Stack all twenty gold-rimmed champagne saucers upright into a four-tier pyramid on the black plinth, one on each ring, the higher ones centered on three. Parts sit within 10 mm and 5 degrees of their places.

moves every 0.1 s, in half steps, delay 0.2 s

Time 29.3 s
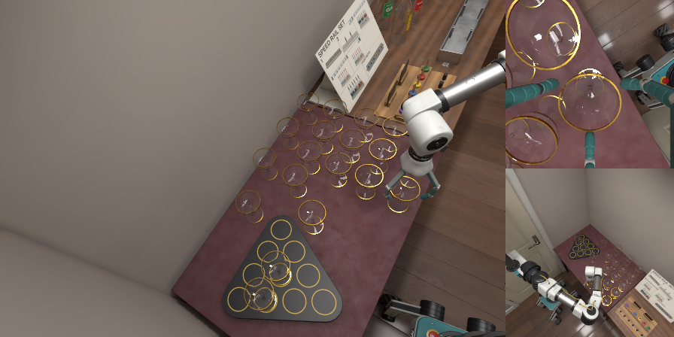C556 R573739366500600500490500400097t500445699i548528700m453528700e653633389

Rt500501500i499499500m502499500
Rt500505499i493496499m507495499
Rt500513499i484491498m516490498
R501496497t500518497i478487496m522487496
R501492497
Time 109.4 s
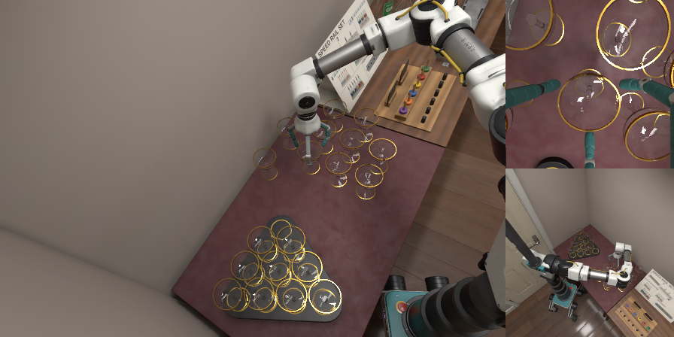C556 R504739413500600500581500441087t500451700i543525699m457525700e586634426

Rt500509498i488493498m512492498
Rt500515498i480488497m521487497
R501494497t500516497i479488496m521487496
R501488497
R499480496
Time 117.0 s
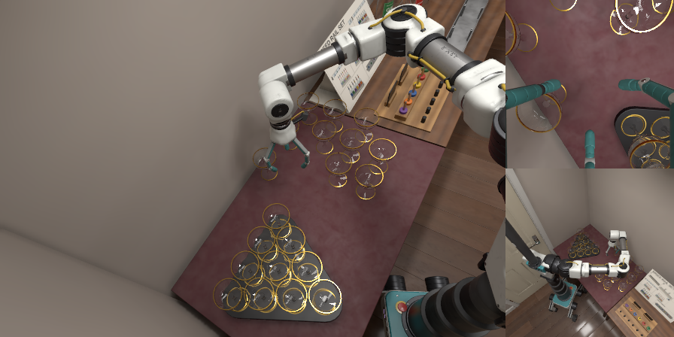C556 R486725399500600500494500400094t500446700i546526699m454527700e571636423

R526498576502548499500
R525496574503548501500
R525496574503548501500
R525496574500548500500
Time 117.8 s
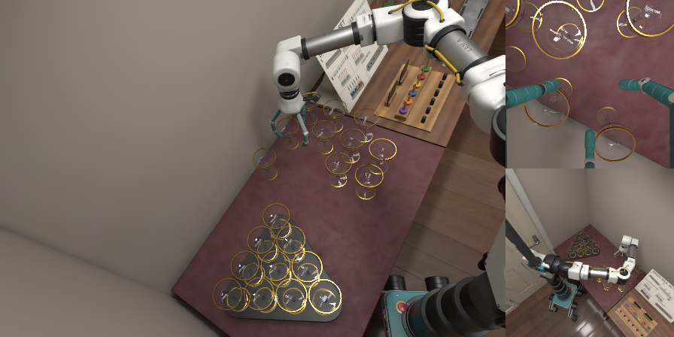C556 R494725427500600500440500420094t500446700i546526699m454527700e582633426

R525500574500548500500
R525502574500548500500
R526504576502548499500
R525508574503548501500
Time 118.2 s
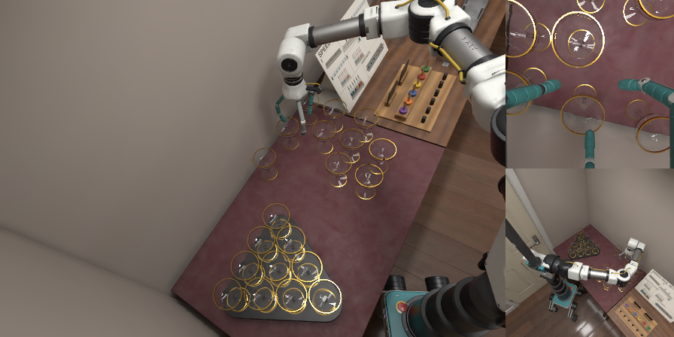C556 R498725440500600499420500440094t500446700i546526699m454527700e585633426

R526510572500548500500
R527512573500546500500
R525512574500546500500
R524512573503546501500
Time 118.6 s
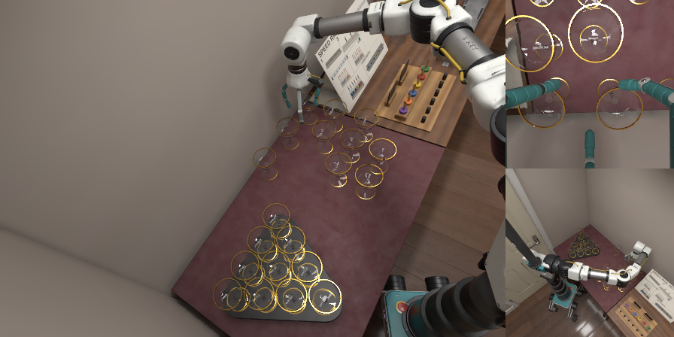C556 R502727454500600499406500466094t500446700i546526699m454527700e585633426

R523512568503546501500
R521510561503540501500
R517506548500532500500
R513504534500522500500
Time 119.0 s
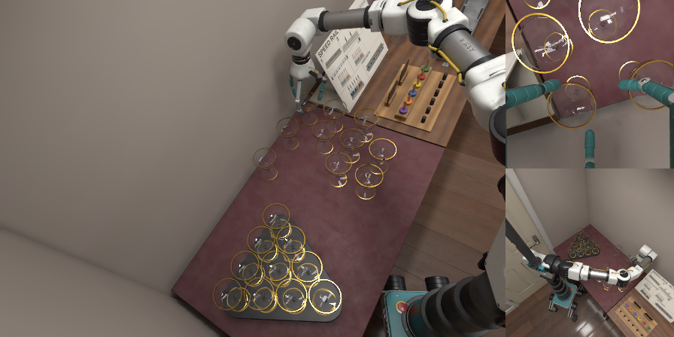C556 R506730467500600500400500494094t500446700i546526699m454527700e583635426

R510502522500516500500
hold
hold
hold
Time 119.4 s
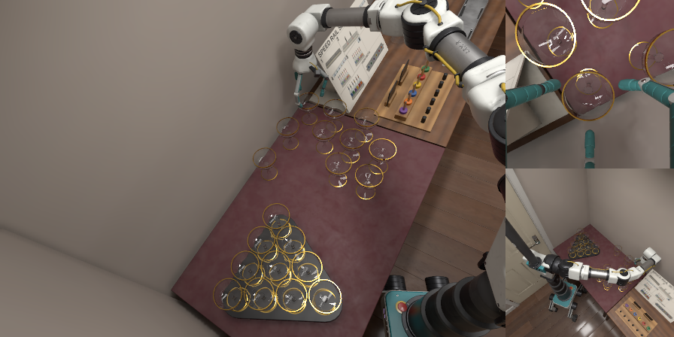C556 R508731474500600499400500507094t500446700i546526699m454527700e581636425

R502510496t500498500i502501500m498501500
R502522496
R502534496i502501500m498501500
R502534496e480514494
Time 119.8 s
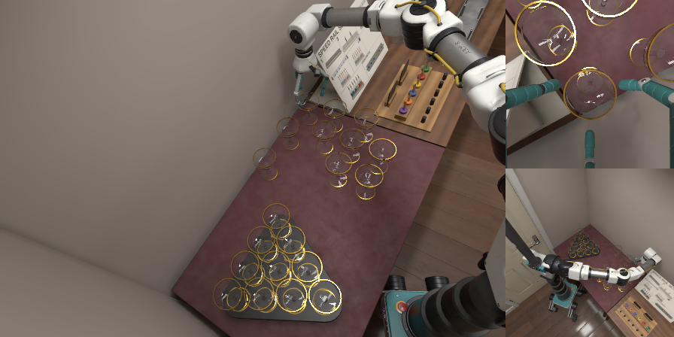C556 R508733474500600499400500508096t500445700i547527699m453527700e580637425

R502526496
R502514496
hold
R502500496
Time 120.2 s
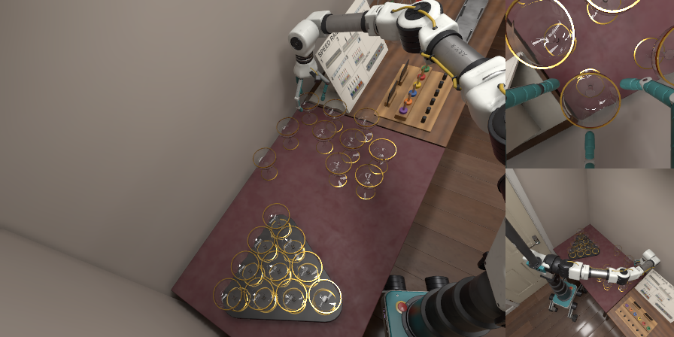C556 R508739474500600499400500508098t500445700i548528699m452528700e579638425

R502498496
hold
hold
Rt500502500i497499500m502499500
Rt500508500i492496500m507496500
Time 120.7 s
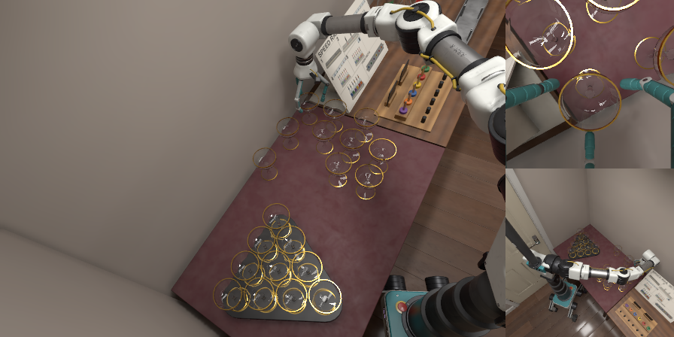C556 R508739474500600500400500508098t500445700i548528699m452528700e579638425

Rt500511500i489494500m510494500
Rt500501500i498499500m502499500
Rt500505499i492495499m507496499
Rt500512498i484490498m516491498
R503494498t500517497i478487496m522487496
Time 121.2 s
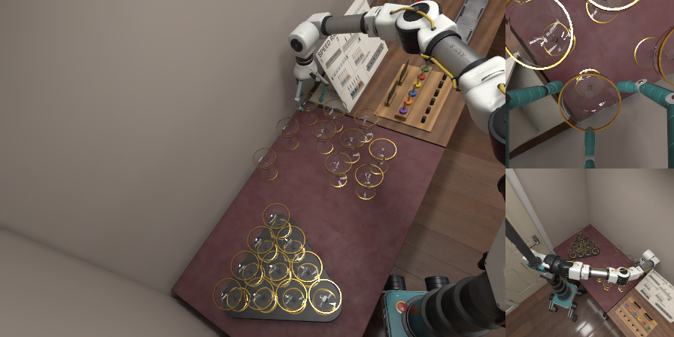C556 R508739474500600500400500508083t500452699i541524699m458524699e579638425

R502486496
R502472496
R502450496
R504428495501498502500
R501404490501494502500
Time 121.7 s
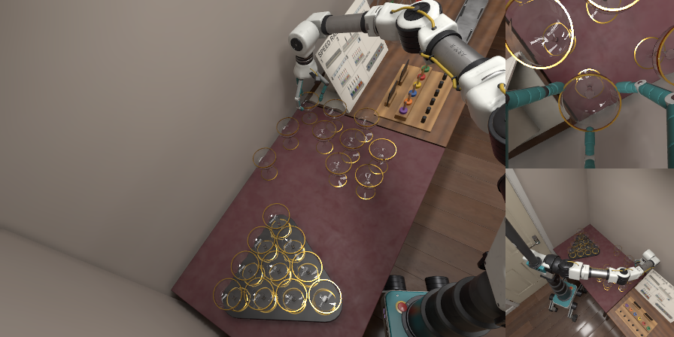C556 R508737474500600500400500508081t500454699i540524699m459524699e580637425

R501388483500488500500
R495384467500482500500
R490392449499476498500
R485404423502470499500
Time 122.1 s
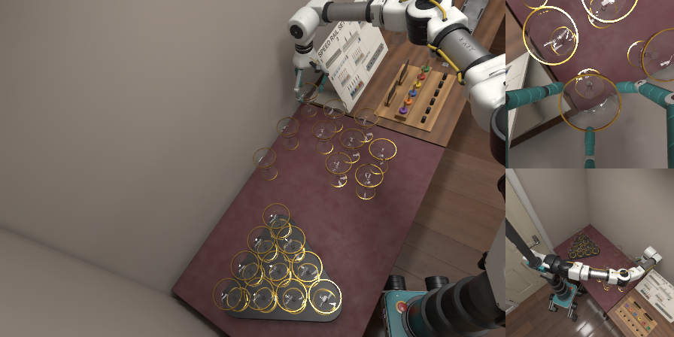C556 R508721473499600500400499503081t500454699i540524699m459524699e585632426

R482416404502466499500
R478426390500464500500
R476434379499462498500
R475440375499462498500
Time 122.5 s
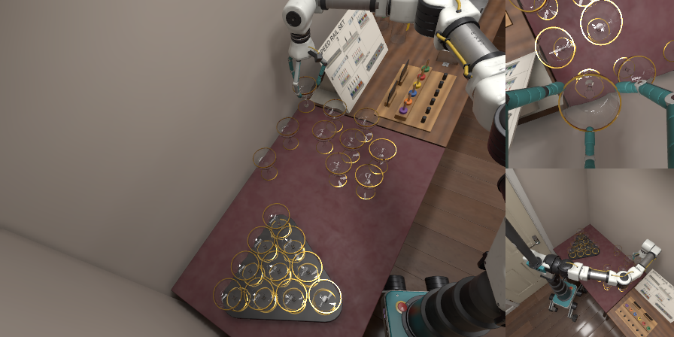C556 R505705460500600501401500485081t500454699i540524699m459524699e590628427

R473444372499462498500
R473450372497464499500
R474460369497464499500
R472474367498462501500
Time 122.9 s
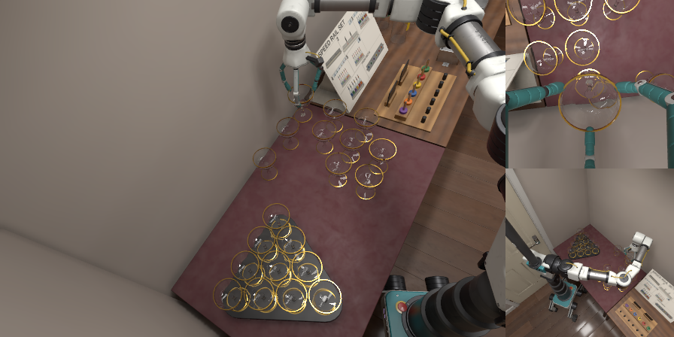C556 R500695438500600501407500463081t500454699i540524699m459524699e588628426

R471486366500462500500m522489496e461500499
R473496364500462500500
R472500363499462498500
R471504361497464499500
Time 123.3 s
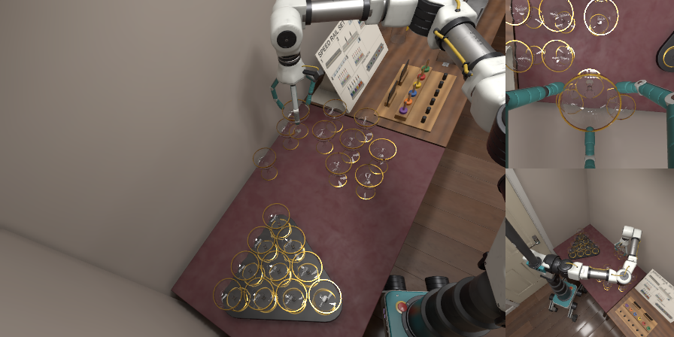C556 R494692415500600501418500443081t500454699i540524699m459524699e582628426

R471504361497464499500
R471504361498464501500
R472504363500462500500e424504478
R472504363500462500500e416508471
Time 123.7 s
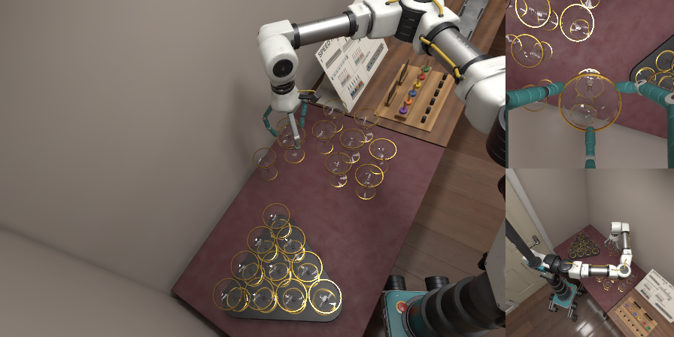C556 R489693392500600500433500426081t500454699i541524699m460524699e569630423

R472504363500462500500e413506466
R474504362498462501500
R472504363498462501500
R472504363498464501500
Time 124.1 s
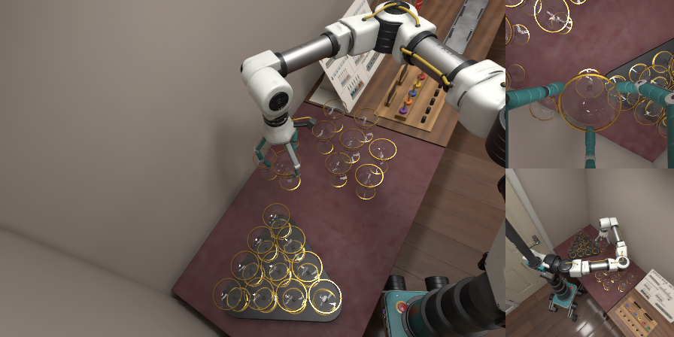C556 R484694371500600501449501414081t500454699i541524699m460524699e557631419

R471504361500464500500
R471506361500464500500
R472504363498462501500t500514499i478488496m521487496e411506427
R472504363498462501500e416504424
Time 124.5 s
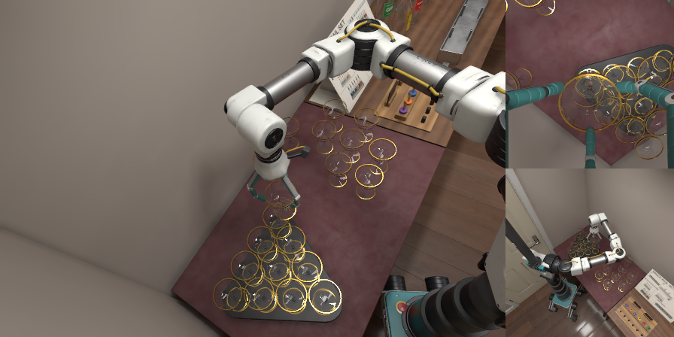C556 R479695347500600500470500405081t500454699i541524699m460524699e540633410

R472502363498462501500e418504415
R473504364500464500500e420506407
R475504371500466500500e429502410
R478504387498470501500
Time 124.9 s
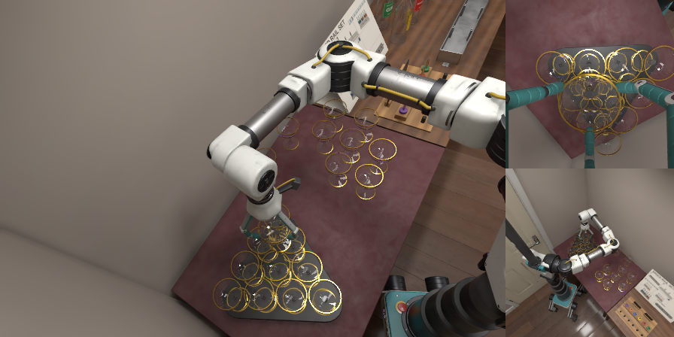C556 R473697320500600500495500400081t500453699i540524699m459523699e520634391

R482502407499474503500m522489496
R488500434499482503500
R492500455498488501500
R498498475498494501500
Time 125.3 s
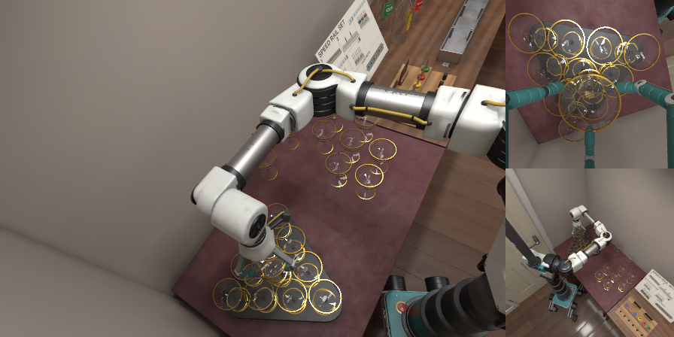C556 R468698301500600500513500401081t500453699i540524699m459524699e511634377

hold
hold
hold
hold
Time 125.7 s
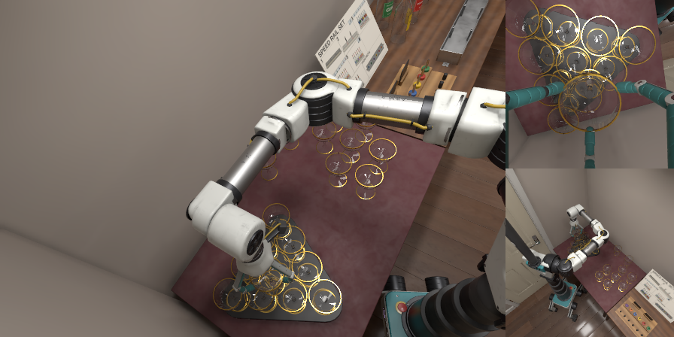C556 R467698297500600500517500401081t500453699i540524699m459524699e509634375

hold
hold
R502498499502500499500
hold
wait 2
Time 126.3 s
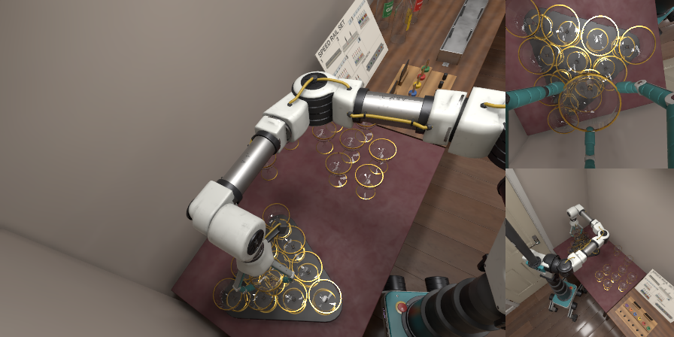C556 R467698297500600500517500401081t500453699i540524699m459524699e509634375

R503508498
R504518499
R503528501
R503528501
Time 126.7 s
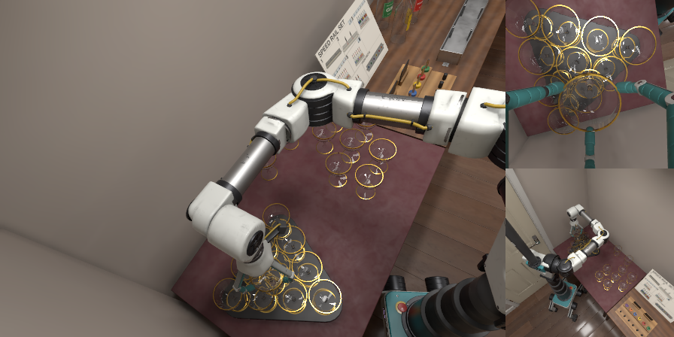C556 R468700297500600500517500401081t500453699i540524699m459524699e509635375

R503524498
R503518498
R502512496
hold
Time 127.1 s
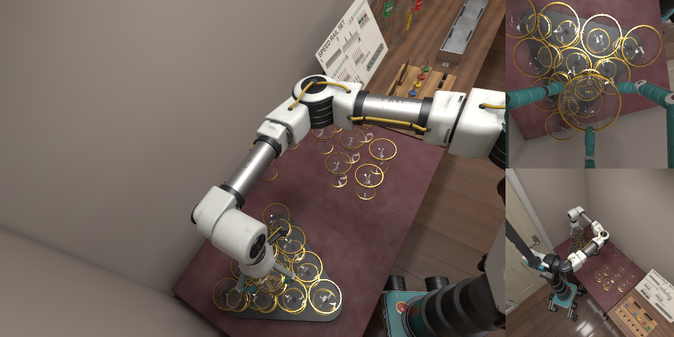C556 R468705297500600500517500401081t500453699i540524699m459524699e510637375

R502502499
hold
hold
hold
Rt500507500i489494499m511495499
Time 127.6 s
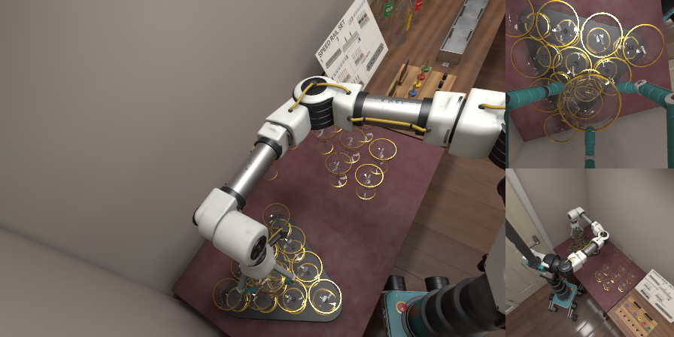C556 R468706298500600500517500401083t500453699i541525699m458524700e510638375

Rt500501500i500500501m500500501
Rt500499500i501500500m499500500
Rt500498500i501501500m499501500
Rt500498500i501501500m499501500
Rt500498500i502501500m498501500
Rt500496500i504502500m496502500
Ri503501500m497501500
hold
Ri501500500
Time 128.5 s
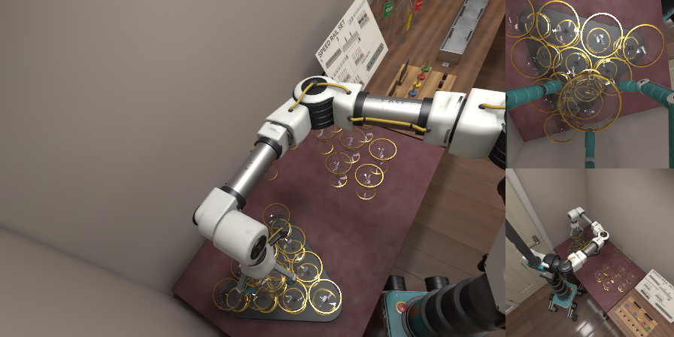C556 R468706298500600500517500401093t500447699i546527700m454527700e510638375

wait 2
R502492496
R502486496
R502476499
R503466505
R504460521
R506458539500502500500
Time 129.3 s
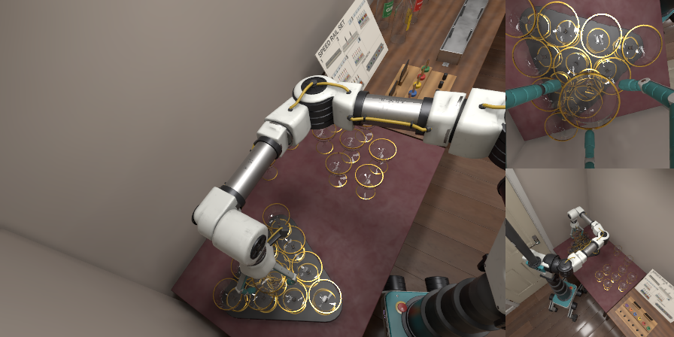C556 R468704298500600500517500401093t500447699i546527700m454527700e510636376

R510466563500504500500
R513474585500506500500
R514484605500508500500
R517492620500508500500
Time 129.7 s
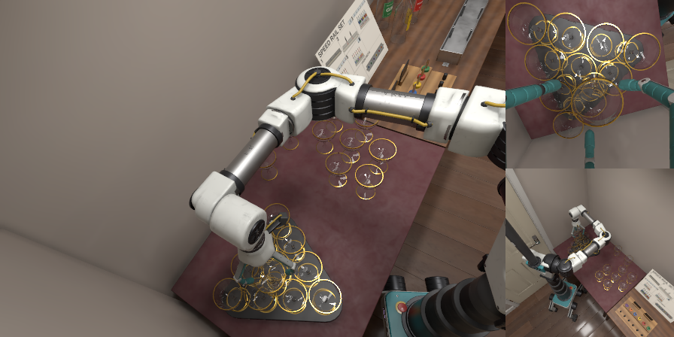C556 R469697305500600500515500401093t500447699i546527700m454527700e514634384

R519500627500508500500
R519508631502508499500
R518516629502508499500
R517524628502508499500
